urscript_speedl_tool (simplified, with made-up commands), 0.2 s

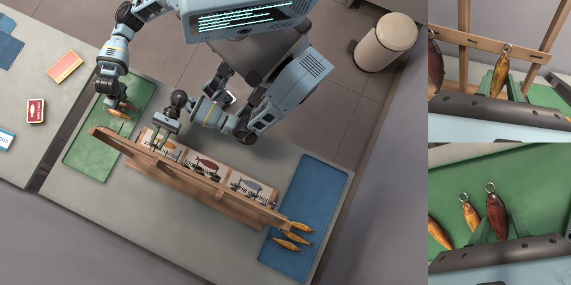R -407 1428 454, 1 100 0, 40 0 92, 49. L -227 1306 237, -43 1 -91, -91 0 43, 30. Base. Camera 1447, 0 98 19, 100 0 0

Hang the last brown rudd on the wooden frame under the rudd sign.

right: speedl(in_tool([0.000, -0.001, 0.003, 0.01, 0.04, 0.00]), a=5)
right: rq_move(167)
left: speedl(in_tool([-0.012, -0.003, 0.038, 0.00, 0.00, 0.00]), a=5)
left: rq_move(190)
set_base([0.000, 0.000, 0.00])
